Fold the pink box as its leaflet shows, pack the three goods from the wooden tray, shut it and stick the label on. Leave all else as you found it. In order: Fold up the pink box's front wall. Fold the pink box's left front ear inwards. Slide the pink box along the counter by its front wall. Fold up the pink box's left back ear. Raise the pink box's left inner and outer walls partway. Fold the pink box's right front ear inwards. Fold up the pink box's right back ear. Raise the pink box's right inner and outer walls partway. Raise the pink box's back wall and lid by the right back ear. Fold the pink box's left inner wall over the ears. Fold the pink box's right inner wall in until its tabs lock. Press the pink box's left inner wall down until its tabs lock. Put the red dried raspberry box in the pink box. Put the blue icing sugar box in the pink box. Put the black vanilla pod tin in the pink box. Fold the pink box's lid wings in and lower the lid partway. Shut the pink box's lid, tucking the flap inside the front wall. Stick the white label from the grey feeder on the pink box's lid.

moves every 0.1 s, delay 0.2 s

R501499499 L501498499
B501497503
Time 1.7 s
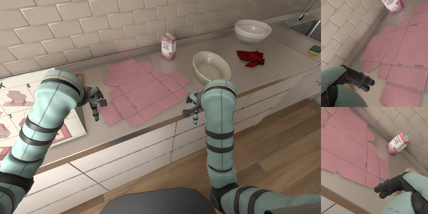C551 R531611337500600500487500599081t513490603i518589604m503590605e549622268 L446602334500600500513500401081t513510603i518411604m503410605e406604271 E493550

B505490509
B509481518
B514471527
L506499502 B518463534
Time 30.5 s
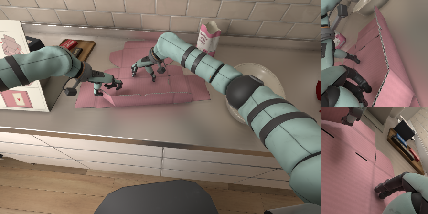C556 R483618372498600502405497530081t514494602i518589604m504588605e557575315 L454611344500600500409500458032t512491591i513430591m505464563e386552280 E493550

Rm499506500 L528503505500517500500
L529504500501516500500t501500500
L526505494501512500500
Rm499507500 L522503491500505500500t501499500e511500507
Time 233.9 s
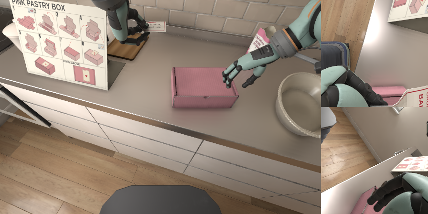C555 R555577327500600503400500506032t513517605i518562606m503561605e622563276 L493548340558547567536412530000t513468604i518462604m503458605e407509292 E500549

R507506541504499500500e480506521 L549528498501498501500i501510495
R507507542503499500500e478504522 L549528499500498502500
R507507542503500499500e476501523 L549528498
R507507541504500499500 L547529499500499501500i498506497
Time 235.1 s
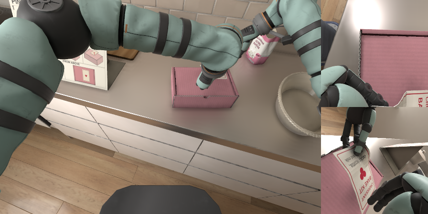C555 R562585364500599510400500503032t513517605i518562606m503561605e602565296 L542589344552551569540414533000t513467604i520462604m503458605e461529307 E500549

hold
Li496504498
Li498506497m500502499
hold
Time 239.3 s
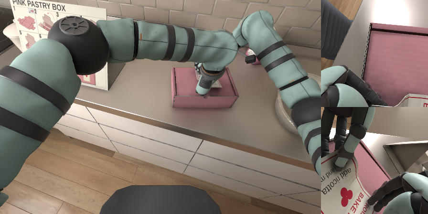C555 R545600365499599511400499504032t512517605i517561606m503561605e594576298 L542599344543566562535425556000t512467604i517461604m503458605e466537307 E500549

L499498500t504494498i499504498m500501499
L499497501t501498499i499501499m500500499
L500497501t499500500i499499500m500499500
L501497502t500501500i500498501
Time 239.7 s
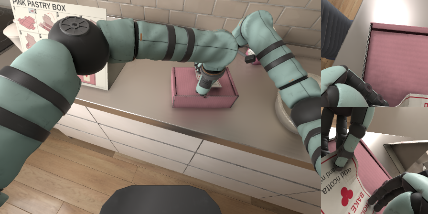C555 R545600365500599511400500504032t512517604i518562605m503561605e593576298 L542598344543566562535425556000t513468604i519462604m503458605e466537308 E500549

L501496502t501500500
Rt501500500 L501496502t501500500i500497501m500499500
L501497502t501501500i500497501m500498500
L502497502t501508500i500488501m500490500
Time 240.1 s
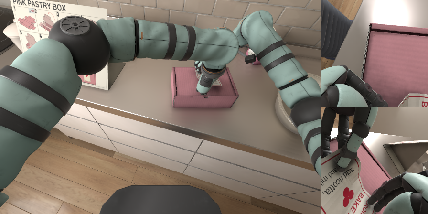C555 R545600365500599511400500504032t512517605i518561605m503561605e594576298 L542597345543566562535425556000t512470605i518461604m503457605e467537307 E500549

L502497501t501503499i501486501m500496499
L502497495t500507500i500483499m501492499
Ri500501501 L501496489t500502500i499487498m501498500
L500494485t500508500i498486496m500493500
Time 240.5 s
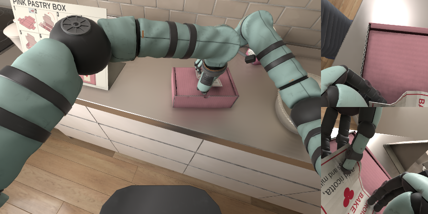C555 R545600365500599511400499504032t512517604i518561605m503561605e594576298 L543596346543566562535425556010t513474604i518453605m503450605e468537307 E500549

L499494483t500510500i498485497m500491500
L498497480500501500500t500508500i500495501
L497500476501502500500t500503500i500502503m500495500
Ri500503501 L496502472502503499500i501506503
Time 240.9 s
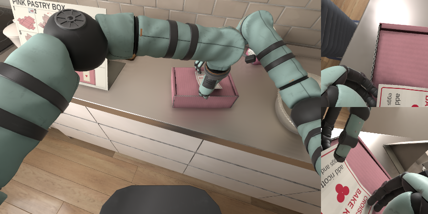C555 R545600365499599511400499504031t513518604i518560605m503561605e594576298 L543595340543566562535425555028t513480604i517436602m503443605e467534307 E500549

L495503470502503499500t500499500
L495503468502503500500
Rt500499500 L495502470502503500500e499489498
Ri501504500 L497501481501502499500
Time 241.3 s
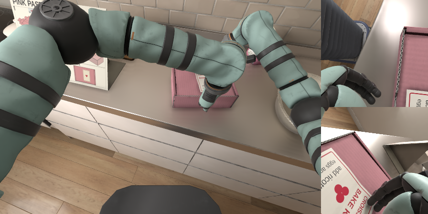C555 R545600365499599511400499504031t513518604i517560605m503561605e594576298 L542596328546563562536422552033t513484604i518438605m504438605e463531308 E500549

L499500494500501500500
hold
hold
Rt499498501i500504501
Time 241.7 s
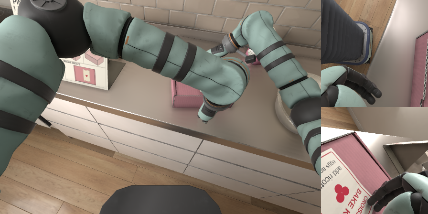C555 R545600365499599511400499504031t513518604i518561605m503561605e593576298 L541597320548561562537421549032t513483604i518439605m504438605e463528307 E500549

hold
hold
L500500501
hold
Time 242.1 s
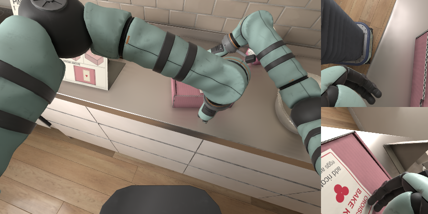C555 R545600365500599511400499504030t513518604i518561605m503561605e594576298 L541597320548562562538421549032t513483604i518439605m504438605e463528307 E500549

Rt499497501i501505501
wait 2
R500504500t499496500
R500502500
R500502501
R501502502t499497500
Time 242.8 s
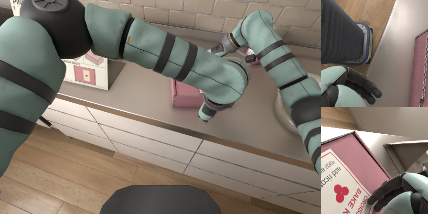C555 R545600365500599510400500504030t513518605i518561605m503561605e593575298 L541597320548562562538421549032t513483604i518439605m504438605e463528307 E500549

R501502503
R501502503i499502500
R501502503t499500500
R501502503i498500500
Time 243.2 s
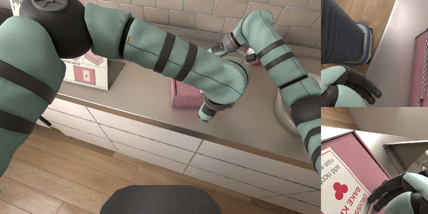C555 R545600366499599510400499504035t512515605i519564606m503561605e593575298 L541597320548562562538421549032t513483604i518439605m504438605e463528307 E500549

R501502502t500501500
Rt500506499i499496499m500498499
Rt501510498i500493499m500497499
Rt501512498i500491499
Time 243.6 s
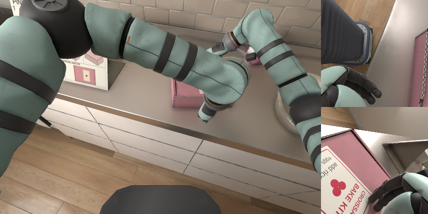C555 R546600367500599510400499504035t513515605i518565606m503561605e592574299 L541597320548562562538421549032t513483604i518439605m504438605e463528307 E500549

Ri500493499 L499501499
Rt499494501i500499500m500503501 L501515499
L504529500
L504529505
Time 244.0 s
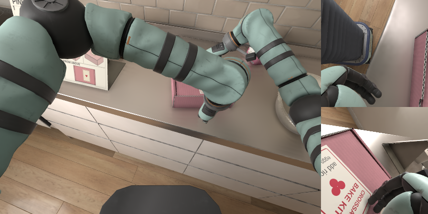C555 R546600367499599510400499504022t514526603i518561605m503559605e593575299 L541597320548562562538421549032t513483604i518439605m504438605e463528307 E500549

Rt500495501 L502520507
Rt500495501
Rt500495501i500500501
R499498499500500500500t500494501
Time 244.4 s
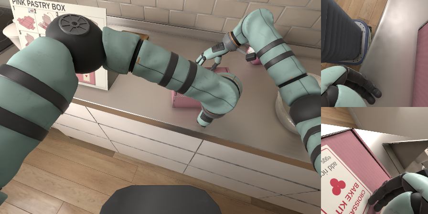C555 R546600367499599510400499504029t513520604i517562605m503562605e592575299 L543609322548562562538422549032t513483604i518439605m504438605e466537307 E500549

hold
Rt500498500
Rt500501500 L499499499
hold
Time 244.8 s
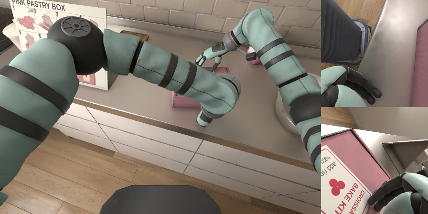C555 R546600367499599510400499504034t513515605i518561606m503562605e592574298 L543609322548562562538421549032t513483604i518439605m504438605e466537307 E500549

Ri501500500
R497499495t500501500 L499502507
R495499489500500499500 L499506519
R496502489 L498505520
R498505492i500500499 L498501514
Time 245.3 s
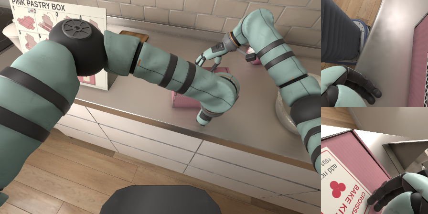C555 R545600366500599510400499504033t513516605i518561606m503562605e593575298 L543611324548562562538421549032t513483604i518439605m504438605e466538307 E500549

R499505489 L499499507
R500505483t502501500i500501500
R501505480t504501500
R501505479t505501500i500502501 Lt502501501
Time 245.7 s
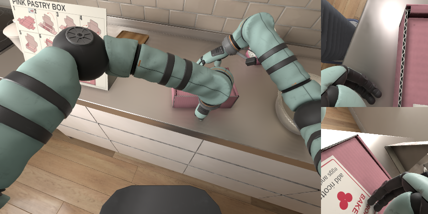C555 R545600361500599511400500504032t509516605i518560605m503562605e596577296 L543612330548562562538421549031t511482604i518439605m504438605e465541308 E500549

R501505479t505501500
R501505479t505500500i501502501 Lt502502501
R501505479 Lt503503500
R501505479t504500500
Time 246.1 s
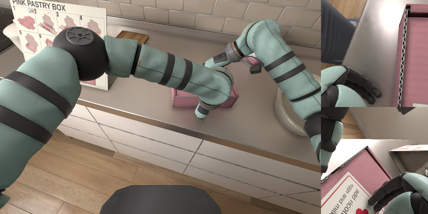C555 R545600353500599511400500504031t512518604i517561605m503562605e601579291 L543612330548562562538421549030t511481604i518439605m504438605e465541308 E500549

R501504479t503499500
R501505479i502502500 Lt503504501
R500504485t501499500
R500504493 Lt504504501
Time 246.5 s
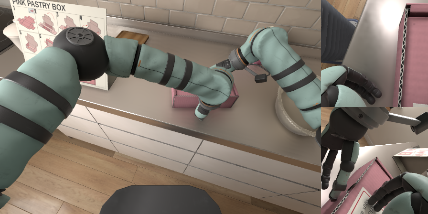C555 R546601344500599511400499504031t515518604i517561605m503562605e607580286 L543612330548562562538421549030t512482604i518439605m504438605e465541308 E500549

Ri502501501
Rt501499501
Lt504505500
Rt500499501
R501496500i500500501 L497494495
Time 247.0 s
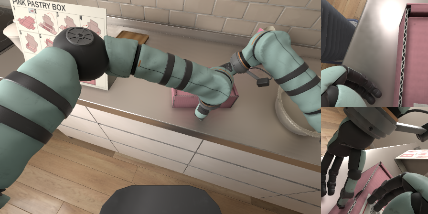C555 R546601342500599510400499504032t514517604i519562605m503562605e609581284 L542612330548562562538421549031t512482604i518439605m504438605e465541308 E500549

R503482500t500499500 L494487484t504505501
R511471501t499500500i499499500e506484504 L484479480
R525470501i499499499e510483499 L467472484t498498500
R536476503t499497500i499502499m500503500 L456468489t497500500i500497500m500497500
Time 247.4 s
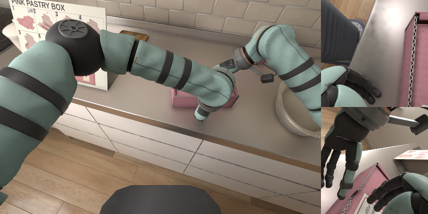C555 R547596341500599510400500504033t514517605i519562606m503562605e609578283 L540608325548562562538421549035t516486605i518439605m504438605e464538307 E500549

R544480505 L452466493
R548483506 L451467495
R549485506 L451468496t499500500
R549485506t500497500i500504500m500503500 L451467496t500503500i500496500m500497500
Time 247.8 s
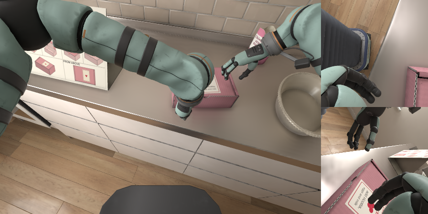C555 R565586344500599510400500504037t513515605i518564605m503564606e616570281 L522594322549561562537421548037t513486605i518436606m503436605e447526309 E500549

R550484506 L450466495
R538486504i500503500 L462474495
R516493501 L482488497
R503498500
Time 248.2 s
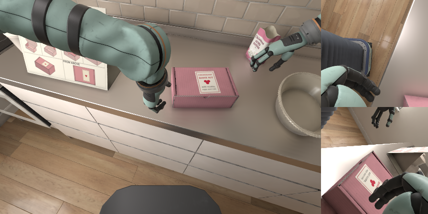C555 R587580347499599510400499504042t513512605i518567605m503567606e621562278 L501581320549561562537421549043t513488605i518433606m503433605e424516303 E500549

hold
hold
hold
L498498498
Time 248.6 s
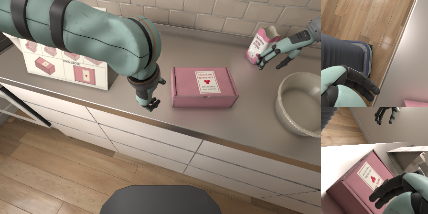C555 R589579347500599510400500504043t513512605i518568605m503567606e621561278 L499579320548562562538421549044t513489605i518432605m503433605e419514301 E500549

R497498498 L497498497
hold
hold
hold
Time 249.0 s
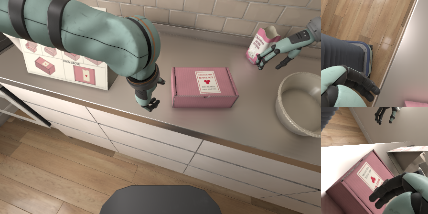C555 R589579347500599510400500504043t513512605i518568605m503567606e621561278 L498579319548562562538421549044t513489605i518432605m503433605e419514301 E500549

hold
hold
hold
hold
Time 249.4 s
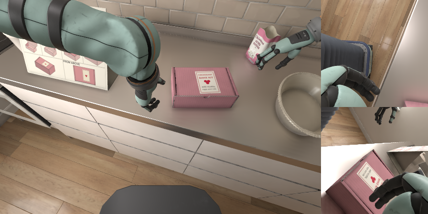C555 R589579347500599510400500504043t513512605i518568605m503567606e621561278 L498579319548562562538421549044t513489605i518432605m503433605e419514301 E500549

hold
hold
hold
hold
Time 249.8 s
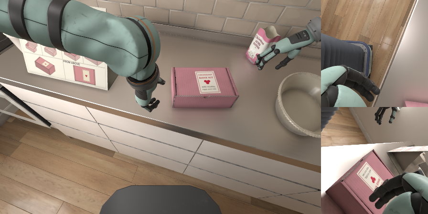C555 R589579347500599510400500504043t513512605i518568605m503567606e621561278 L498579319548562562538421549044t513489605i518432605m503433605e419514301 E500549

done
